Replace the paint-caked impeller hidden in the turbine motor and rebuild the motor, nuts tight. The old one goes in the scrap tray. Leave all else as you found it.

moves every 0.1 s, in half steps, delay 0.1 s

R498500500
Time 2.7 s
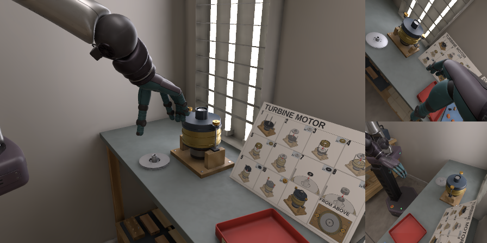C522 R485563401500600500564500577096t515488623i521606624m504606625r487607622l472604602e394467377

R498496500
R498486500e500486500
R498470500e500472500
R500454500e500456500
R500442498e498448502
R498436498e496444504
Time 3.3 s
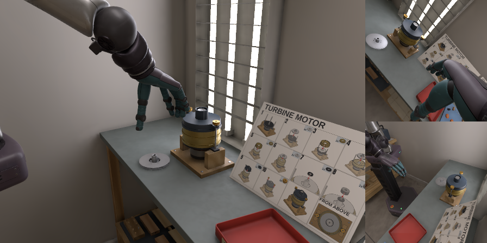C522 R484559401500600500564500577096t515488623i521606624m504606625r487607622l472604602e394463377

R498436500e496444504
R498442500e498446500
R500446500e500446500
R500448500e502446498
R500444500e500446500
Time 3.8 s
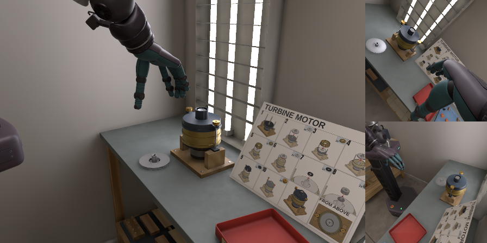C522 R484547401500600500564500577096t515488623i521606624m504606625r487607622l472604602e393452378

R498444500e500446500
R498444498e500446500
R498446500e500446500
R498448500e502446500
R498450500e502446498
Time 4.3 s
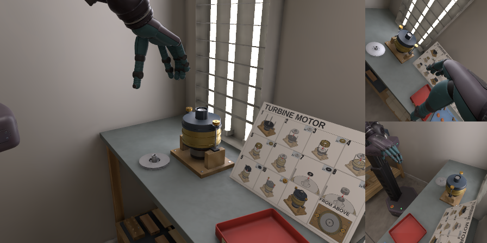C522 R484535401500600500564500577096t515488623i521606624m504606625r487607622l472604602e393440378

R498456500e504446496
R498466498e506456494
hold
R498492500
hold
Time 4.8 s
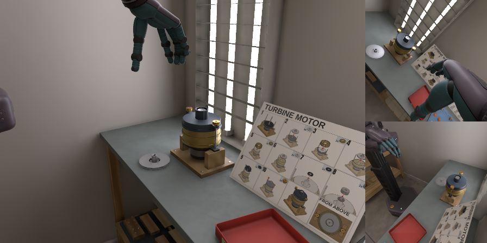C522 R484527401500600500564500577096t515488623i521606624m504606625r487607622l472604602e394430377

hold
B502500500
B511500500
B526500500
B540501500
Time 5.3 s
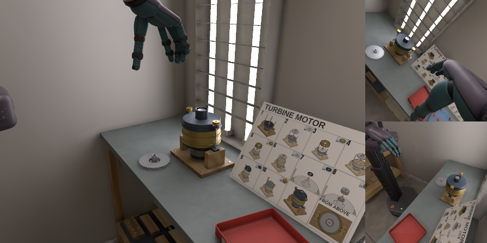C522 R485526401500600500564500577096t515488623i521606624m504606625r487607622l472604602e395430378

B549501500
B549501500
B542500500
B527500500
hold
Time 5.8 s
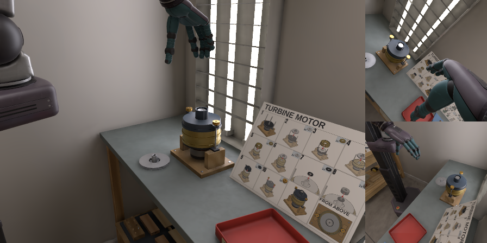C522 R502527422500600500564501577096t515488623i521606624m504606625r487607622l472604602e409430396

hold
hold
hold
hold
hold
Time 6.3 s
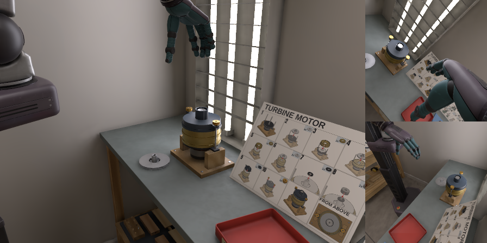C522 R501527421500600500564500577096t515488623i521606624m504606625r487607622l472604602e411430398

hold
hold
hold
Rm500497500
Ri498500500m500480498r500487501l500497502
Ri496500500m501453483r500460494l502476507
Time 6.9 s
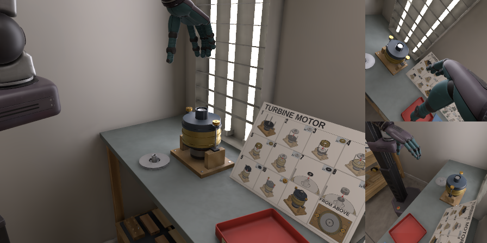C522 R501527422500600500564500577096t515488623i521606624m504606625r487607622l472604602e411430398

Ri495500500m502443459r502439468l506444494
Ri496500500m502459454r503448451l507438465
Rm501483466r502474452l505460454
Rr501494473l502489463
Rm500500495l500500487
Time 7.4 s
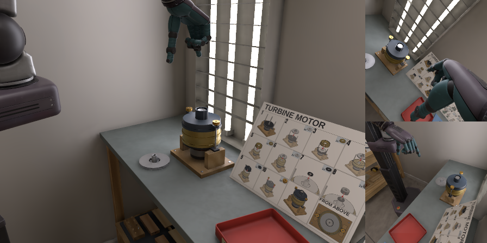C522 R501527422500600500564500577072t515488623i516605624m506544579r490540577l479538576e411430398

Rl501500497
R502500504r500500499l501500498
R516500514504502496500l500501497
R537500531508504490500
R562502554512508484500
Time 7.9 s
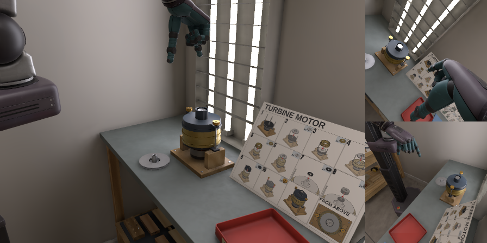C522 R502527423500600500564500577072t515488623i515605624m506544574r490540567l479538561e411430398

R586502577517512479500e556518488
R603508595521518477500e574526490
R613516610523526477500e590534495
R614528622525532481500e602544499
R606544625520538487500e612552509
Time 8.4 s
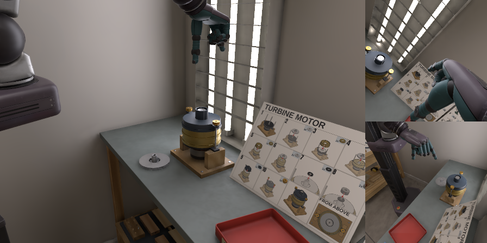C522 R520528439514598512570482569072t515488623i515605624m506544574r490540566l478539560e424435396

R590566627516542494500e615562524
R568586622510546502500e615568536
R540606615504548512500e611574545
R511620602495546520500e600576553
R483628590489540526500e588576559
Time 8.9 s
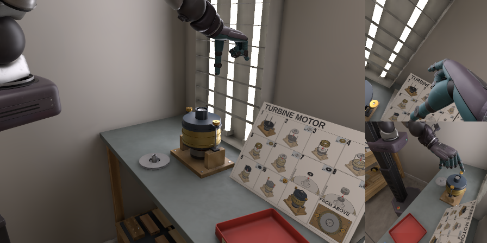C522 R539542464521596517586474544072t515488623i515605624m506544574r490540566l478539560e447447402

R462624575485534528500e572572564
R450610560483528527500e556562564
R447590546483522523500e542550555
R455566533485514518500
R469540519490508512500
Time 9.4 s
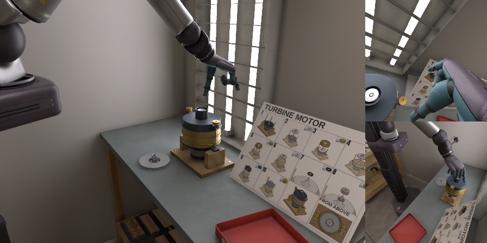C522 R533567480505600504597494523072t515488623i515605624m506544574r490540566l478539560e462461414

R484518508
hold
hold
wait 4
R496496498
hold
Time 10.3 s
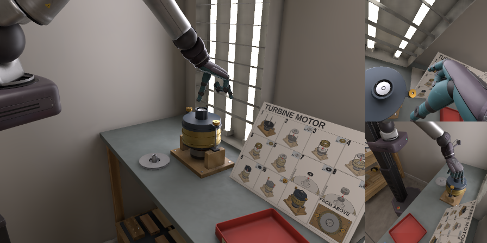C522 R529572482500600500598500519072t515488623i515605624m506544574r490540566l478539560e464463417

hold
hold
R486514490t500503501i500494501
R477532481502500498500t500512501i500485501
R477560481i500491501
R484578488t500512500i500493500
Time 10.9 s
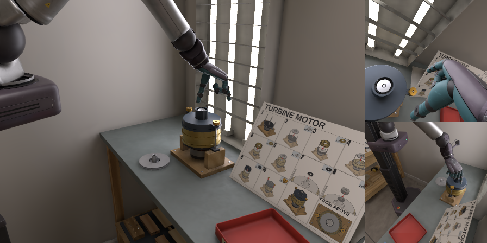C522 R527574480500600500598500519065t515491624i515598625m506544574r490540566l478539560e464463417

R492586496t500504501i500493501
R496580498t501519501i501477500m500500498r500501498l501500498
R498562500500500500500t500502500i500499500m500499500r500501500l501500500
R496546498
R488526496t499492499m500500501r500500501l500500501
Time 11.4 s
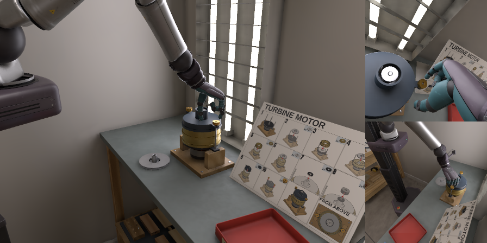C522 R526590479500600501598500519035t516511626i516578626m506544573r490541565l479539559e469472420

R480512493
R474502491e500500490
R474498493
R472498503
R468498515i499496501
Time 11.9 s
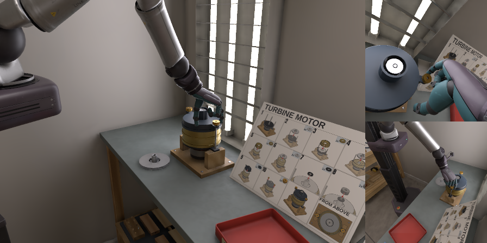C522 R523593478500600500598499519051t515503625i516594625m506544574r490541566l479539560e470473420

R461498517i499492501
R460498513i500488502
R464498497i500484502
R477498479i499482502
R495498466i498487501
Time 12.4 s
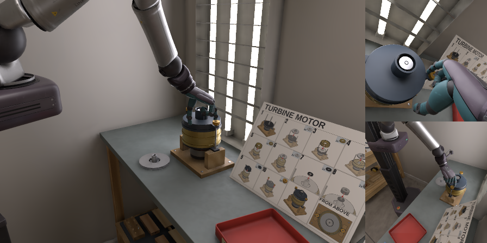C522 R516593481500600501598500520051t515503625i516594625m506544574r490541566l479539560e469472421

R511498464i499496500
R523500469i500504500
R529500475i500507500e502502484
R530498487i500511499e504508492
R530500501i500514499
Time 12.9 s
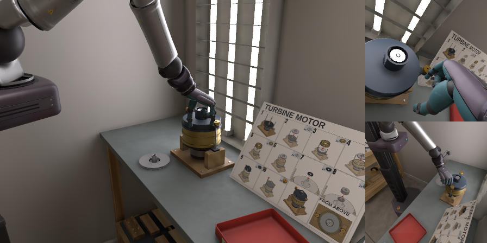C522 R518593475500600501598500520044t515503624i515579626m506544574r490541566l479539560e469471417

R519500519i500515498
R503498532i501513499
R485498538i501508499
R471496535i502502500
R465496525i502497501
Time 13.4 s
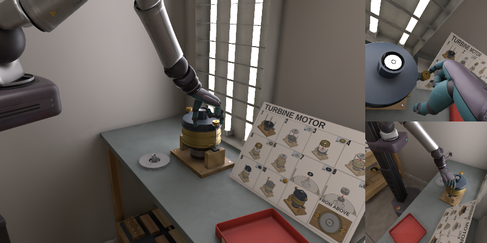C522 R522593477500600500598500519053t515503625i514599624m506544574r490541566l479539560e469473419

R464496515i502492502
R468498499i501488502
R479498481i499486502
R493500468i498486502
R509500460i498489501
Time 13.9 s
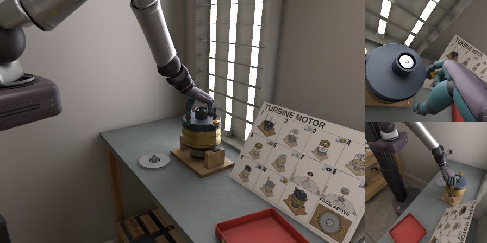C522 R516593480500600501598500520052t515503625i518596625m506544574r490540566l479539560e469472421

R523500459i498493500e503502476
R533500467i497500500
R535500481i496505500
R530500499i496511500
R518500517i497514499
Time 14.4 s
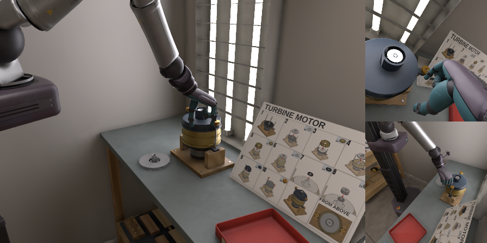C522 R518593474500600501598500520042t515503625i517577626m506544574r490540566l479539560e469471417

R503500532i499514499
R487498538i501511499
R473496539i502506499
R463496531i503500500
R461496517i504494501
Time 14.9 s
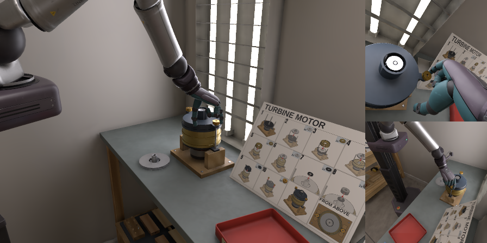C522 R521593478500600500598500518054t515503625i511600623m506544574r490540566l479539560e469473420

R466498499i504488503
R477498481i502485503
R493500468i500485502
R509500460i499488501e503500474
R523500459i498492500
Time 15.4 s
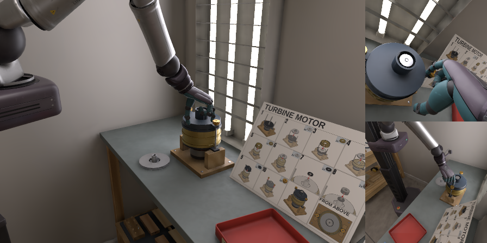C522 R515593480500600501598499520050t515503625i519591625m506544574r490540566l479539560e468471420

R533500465i497499500
R535500481i497505500
R530500499i496511500
R517500517i496515500
R503500532i497517499
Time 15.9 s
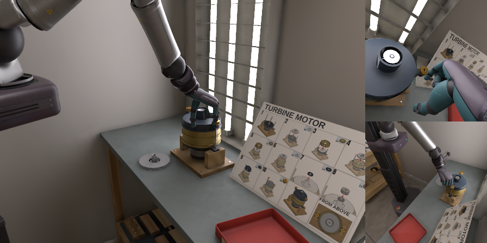C522 R520593474500600500598499520042t515503624i516576625m506544574r490540566l479539560e469471417

R487500538i499513499
R473498537i501508499
R465496531i503502500
R461496519i504495502
R466498501i504489503
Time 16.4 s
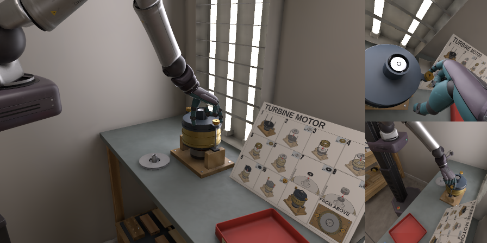C522 R520593479500600500598500519056t515503624i512603622m506544574r490540566l479539560e469472421

R475498483i502485503
R491500468i500484502e501498478
R509500458i499485501e503500474
R523502457i498488501e503502476
R533502461i496494500e505504484
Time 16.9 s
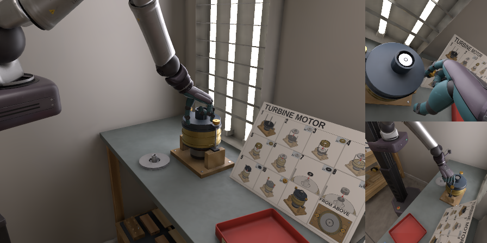C522 R515592479501600501598499521050t515503625i520592625m506544574r490540566l479539560e468471419

R535500479i497503500
R530500497i496510500
R520500517i496514500
R505500530i497516499
R497500528i499513499
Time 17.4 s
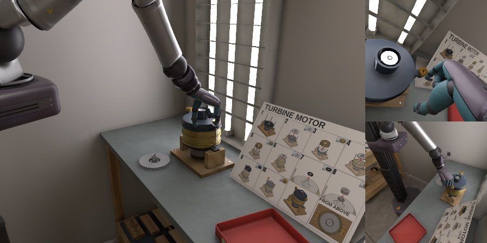C522 R522592474500600500598500519044t515503625i514581626m506544574r490540566l479539560e469471418

Ri501508499
Ri502503500
Ri503499500
Ri504497501
Ri504495501
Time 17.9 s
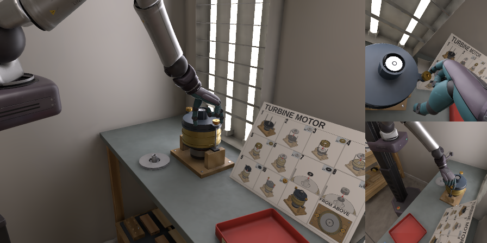C522 R522593477500600500598500519053t515503624i512597624m506544574r490540566l479539560e469472420

Ri503493501
R494498506i503492501
R484496515i502491501
R473496523i502490502
R463496525i502489502
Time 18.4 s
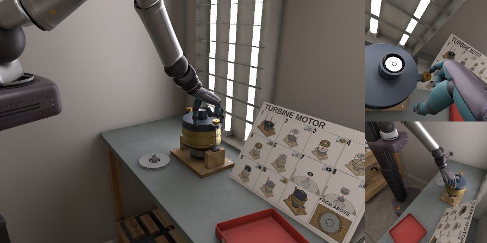C522 R522593478500600500598500519052t515503624i515596624m506544574r490540566l479539560e469472421

R460496515i502486502
R464498497i500483502
R479498479i499486501
R497500470i498499500
R511500466i498506499
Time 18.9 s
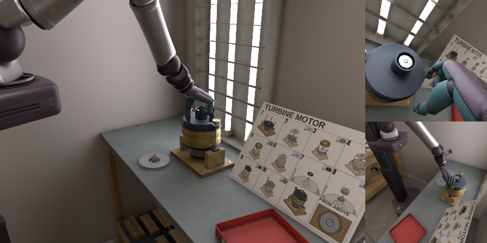C522 R516592480500600500598500519045t515503624i517583626m506544574r490540566l479539560e468470421

R521500467i498508499e503502478
R531498471i498509499e503504482
R535498483i498513499e504508492
R534500499i498516499
R517500521i500514499
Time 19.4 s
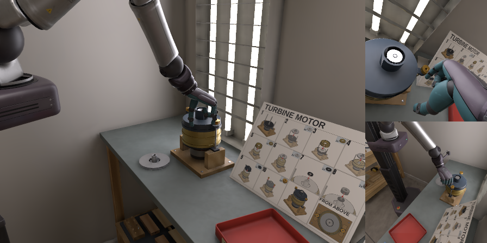C522 R518592474500600500598500520044t515503624i515580626m506544574r490540566l479539560e468470418

R501500530
R483496531i501499500
R473496531i501494501
R465498523i501492501
R464500513i501488502
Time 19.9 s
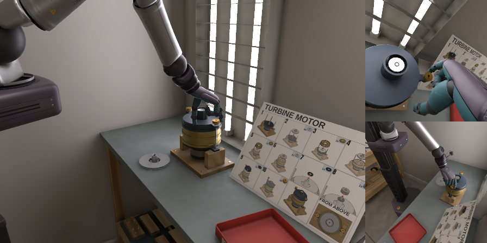C522 R521592479501600500598499519054t515503624i514599624m506544574r490540566l479539560e469471421

R468500495i500487502
R483498477i499491501
R497500468i499496500
R511500464i499499500
R523500467i499502499e503502478
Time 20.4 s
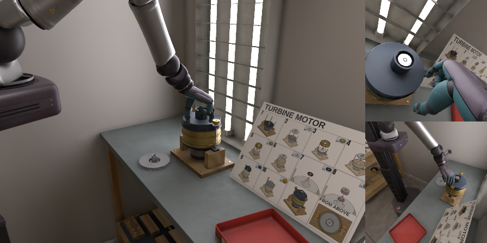C522 R516592479500600500598500520047t515503625i516585626m506544574r490540566l479539560e468470421

R531500471i499506499e505506482
R532500487i499510499e504508492
R528498503i499514500
R515498520i500511499
R503498528i501506500
